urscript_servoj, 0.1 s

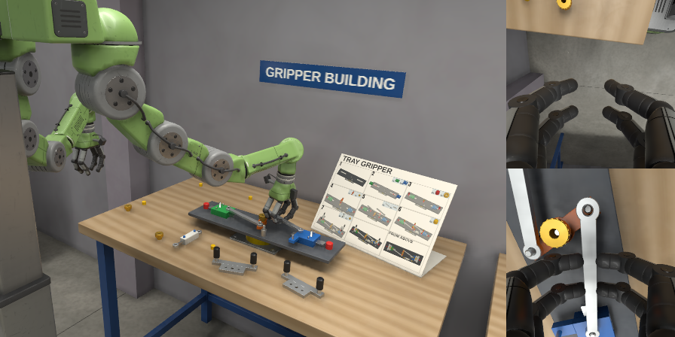R joints 15 42 5 48 147 116 140, 635 -321 930, 2 10 -99, 97 -23 0, 10, tips 19 -14 130, 18 13 130, -18 13 130, -18 -13 130. L joints 30 -11 56 73 105 164 80, 428 397 1009, 0 0 -100, -100 -9 0, 30, tips 19 23 146, 18 -23 146, -18 -23 146, -18 23 147. Torso joints 821. Base. Camera -476 -915 1534, 80 51 -32, 55 -84 4
servoj([0.2646, 0.7266, 0.0880, 0.8410, 2.5646, 2.0321, 2.4350]) # right
rq_move(234) # right
set_thumb([0.019, -0.014, 0.130]) # right
set_index([0.018, 0.013, 0.130]) # right
set_middle([-0.018, 0.013, 0.130]) # right
set_ring([-0.018, -0.013, 0.130]) # right
servoj([0.5242, -0.1906, 0.9778, 1.2776, 1.8371, 2.8709, 1.4020]) # left
rq_move(195) # left
set_thumb([0.019, 0.023, 0.146]) # left
set_index([0.018, -0.023, 0.146]) # left
set_middle([-0.018, -0.023, 0.146]) # left
set_ring([-0.018, 0.023, 0.147]) # left
set_torso([0.821])
set_base([0.000, 0.000, 0.0000])

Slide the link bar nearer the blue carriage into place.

servoj([0.2630, 0.7320, 0.0797, 0.8335, 2.5717, 2.0175, 2.4441]) # right
rq_move(255) # right
set_thumb([0.019, -0.012, 0.129]) # right
set_index([0.018, 0.009, 0.128]) # right
set_middle([-0.018, 0.008, 0.127]) # right
set_ring([-0.018, -0.009, 0.128]) # right
rq_move(196) # left
set_ring([-0.018, 0.022, 0.146]) # left
set_base([0.000, 0.000, 0.0002])
